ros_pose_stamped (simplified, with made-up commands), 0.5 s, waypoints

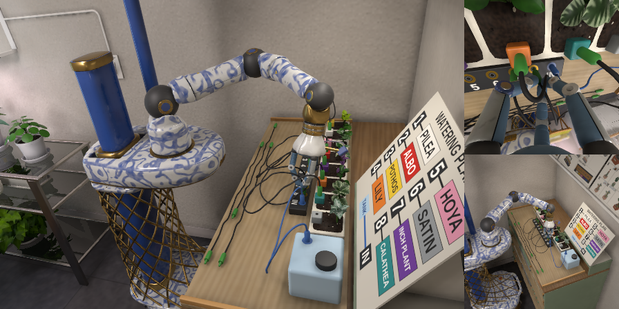R 524 -101 86, -16 -23 -96, -52 -81 28, 4, tips 0 -15 147, 7 4 147, -7 5 147. Base. Camera 622 -910 661, -31 81 -50, 95 29 -11
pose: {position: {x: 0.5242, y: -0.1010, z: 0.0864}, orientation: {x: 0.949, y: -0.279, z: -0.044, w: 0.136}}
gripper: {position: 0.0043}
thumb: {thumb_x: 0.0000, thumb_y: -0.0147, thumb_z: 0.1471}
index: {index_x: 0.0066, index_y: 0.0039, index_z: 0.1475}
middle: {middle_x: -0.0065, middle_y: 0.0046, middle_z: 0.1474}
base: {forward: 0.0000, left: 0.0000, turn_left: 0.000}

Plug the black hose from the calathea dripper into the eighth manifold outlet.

pose: {position: {x: 0.5286, y: -0.0974, z: 0.0816}, orientation: {x: 0.959, y: -0.283, z: 0.005, w: 0.020}}
gripper: {position: 0.0000}
thumb: {thumb_x: 0.0000, thumb_y: -0.0076, thumb_z: 0.1441}
index: {index_x: -0.0018, index_y: -0.0010, index_z: 0.1426}
middle: {middle_x: 0.0020, middle_y: -0.0012, middle_z: 0.1425}
base: {forward: 0.0004, left: 0.0001, turn_left: 0.000}
